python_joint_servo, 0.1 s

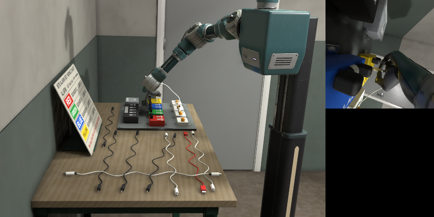R joints 36 77 -83 75 25 -81 68, 261 -707 53, -71 -49 -50, 55 -83 2, 0, tips 17 36 106, 19 56 108, 7 45 64, -10 42 57, -22 41 52. Torso joints 805. Base. Camera 774 1262 591, -26 -92 -29, -97 26 3
arm.servo_j([0.627, 1.349, -1.443, 1.310, 0.430, -1.412, 1.179])
arm.gripper.move(0.000)
arm.move_thumb(0.017, 0.036, 0.106)
arm.move_index(0.019, 0.056, 0.108)
arm.move_middle(0.007, 0.045, 0.064)
arm.move_ring(-0.010, 0.042, 0.057)
arm.move_little(-0.022, 0.041, 0.052)
torso.move(0.805)
base.move(0.000, 0.000, 0.000)

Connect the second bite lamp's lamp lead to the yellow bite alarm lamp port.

arm.servo_j([0.648, 1.335, -1.482, 1.297, 0.438, -1.403, 1.193])
arm.move_thumb(0.021, 0.058, 0.091)
arm.move_index(0.024, 0.035, 0.091)
arm.move_ring(-0.011, 0.042, 0.057)
arm.move_little(-0.022, 0.042, 0.052)
